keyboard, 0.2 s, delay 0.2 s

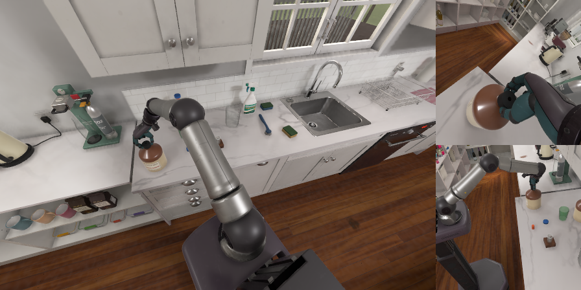R -386 646 552, 1 100 0, -92 1 -40, 34, tips 15 23 124, 24 71 125, 6 71 125, -10 40 64, -21 39 58. Base. Camera 834, 0 76 65, 100 0 0

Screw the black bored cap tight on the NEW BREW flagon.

> f1 e14 x15 thumb 1 3 -2 index 0 -2 -1 middle 0 -2 -1 ring 0 0 -1 little 0 0 -1
